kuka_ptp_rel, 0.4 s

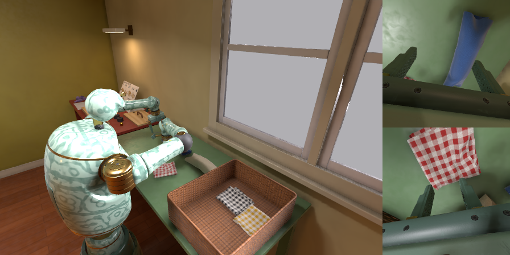R joints 103 -5 -99 77 -116 101 -98, 459 81 110, -1 -4 -100, 54 84 -4, 47. L joints 100 59 -85 91 120 -107 -24, 552 369 166, 14 0 -99, 99 1 14, 103. Torso joints 286. Base. Camera -69 -872 819, 54 73 -43, 80 -60 0

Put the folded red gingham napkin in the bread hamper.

R: PTP_REL {A1 -5.05, A2 -12.41, A3 -3.61, A4 -17.73, A5 0.75, A6 -2.56, A7 -9.03}
L: PTP_REL {A1 0.03, A2 -0.04, A3 -0.02, A4 0.03, A5 0.01, A6 -0.04, A7 0.09}
